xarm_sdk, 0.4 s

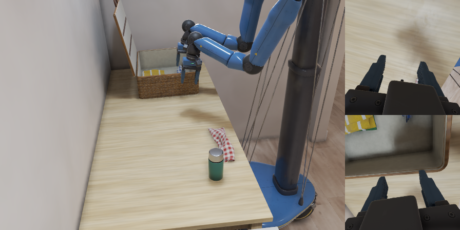R 444 -340 201, 17 0 -99, -99 1 -17, 62. L 445 -103 202, 17 1 -98, -98 0 -17, 62. Base. Camera 640 1425 926, -5 -85 -52, -99 10 -6
right.set_servo_cartesian([444.4, -340.1, 201.2, -170.3, 0.3, -90.6])
right.set_gripper_position(557)
left.set_servo_cartesian([445.1, -102.5, 201.8, -170.0, 0.4, -90.1])
left.set_gripper_position(565)
base.move(0.0, 0.0, 0.0)

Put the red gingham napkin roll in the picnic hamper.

right.set_servo_cartesian([428.7, -254.3, 200.7, -168.8, -0.1, -90.6])
right.set_gripper_position(846)
left.set_servo_cartesian([430.2, -18.0, 199.5, -168.8, 0.3, -90.1])
left.set_gripper_position(764)
base.move(0.1, -0.1, 0.0)
